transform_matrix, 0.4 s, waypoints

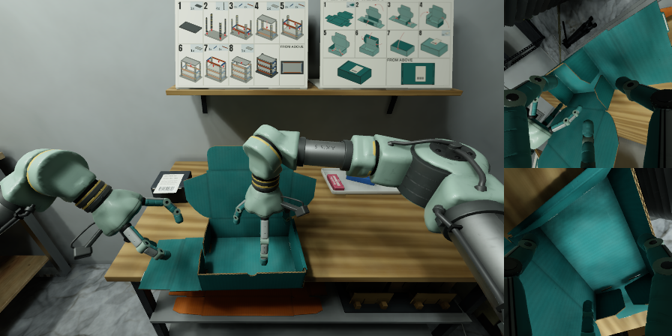R 500 -27 97, 1 1 -100, -49 87 0, 141, tips 0 -78 147, 68 39 147, -68 39 147. L 448 198 135, 6 -62 -78, 12 78 -61, 85, tips 0 49 146, 46 -26 147, -42 -24 146. Base. Head 0 31. Camera 116 2 521, 86 0 -52, 0 -100 0
right matrix: -0.873 -0.488 0.013 0.500 -0.488 0.873 0.007 -0.027 -0.015 -0.001 -1.000 0.097; gripper: 0.141; thumb: 0.000 -0.078 0.147; index: 0.068 0.039 0.147; middle: -0.068 0.039 0.147
left matrix: -0.991 0.119 0.064 0.448 0.053 0.781 -0.622 0.198 -0.124 -0.613 -0.780 0.135; gripper: 0.085; thumb: 0.000 0.049 0.146; index: 0.046 -0.026 0.147; middle: -0.042 -0.024 0.146
base: 0.000 0.000 0.000
head: -0.002 0.540

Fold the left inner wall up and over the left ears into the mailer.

right matrix: -0.862 -0.507 0.006 0.506 -0.507 0.862 0.006 -0.022 -0.008 0.003 -1.000 0.038; gripper: 0.142; thumb: 0.000 -0.080 0.147; index: 0.069 0.040 0.147; middle: -0.068 0.040 0.146
left matrix: -0.996 0.043 0.083 0.418 -0.026 0.731 -0.682 0.260 -0.090 -0.681 -0.726 0.091; gripper: 0.066; thumb: 0.000 0.041 0.146; index: 0.034 -0.020 0.146; middle: -0.031 -0.018 0.145
head: 0.001 0.543
